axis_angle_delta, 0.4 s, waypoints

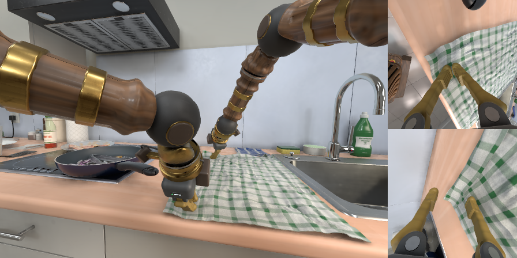R 628 -599 943, 68 -44 -59, -50 31 -81, 60. L 395 -263 917, 34 -43 -84, 51 -67 55, 2. Camera 157 -61 1098, 74 -66 -9, -67 -75 1

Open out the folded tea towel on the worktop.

right position: 2.7 -3.0 -0.2; rotation: -0.55 -0.70 -0.45 0.1; gripper: 6.0
left position: 0.0 0.0 -0.3; rotation: 0.92 0.39 0.01 0.3; gripper: 0.7
